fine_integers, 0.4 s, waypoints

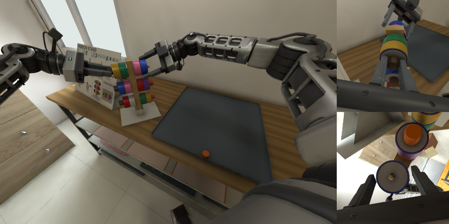R 593 -126 242, 33 86 -39, -79 3 -61, 71. L 598 16 244, 5 -94 -34, -97 3 -24, 22. Base. Head -23 42. Camera 117 -33 415, 69 -29 -67, -39 -92 0
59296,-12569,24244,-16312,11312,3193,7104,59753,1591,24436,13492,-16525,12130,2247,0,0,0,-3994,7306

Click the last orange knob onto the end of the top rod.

58943,-13113,24634,-16295,11335,3175,7150,59751,1591,24444,13486,-16520,12134,0,-11,-1,3,-3996,7306
